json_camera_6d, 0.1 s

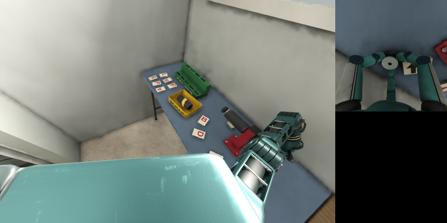R 578 214 632, 7 59 80, -62 -60 50, 31, tips 0 -26 150, 20 11 150, -19 11 150. Base. Head 86 52. Camera 653, 0 -62 -79
{"arm": {"position": [0.578, 0.214, 0.632], "rotation": [-0.782, 0.531, -0.325, -0.619, -0.603, 0.503], "gripper": 0.031, "thumb": [0.000, -0.026, 0.150], "index": [0.020, 0.011, 0.150], "middle": [-0.019, 0.011, 0.150]}, "base": [0.000, 0.000, 0.000], "head": [1.501, 0.907]}

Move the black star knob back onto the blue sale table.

{"arm": {"position": [0.578, 0.217, 0.635], "rotation": [-0.782, 0.531, -0.327, -0.620, -0.603, 0.502], "gripper": 0.030, "thumb": [0.000, -0.026, 0.151], "index": [0.018, 0.010, 0.150], "middle": [-0.017, 0.010, 0.150]}, "base": [0.000, 0.000, 0.000], "head": [1.499, 0.907]}
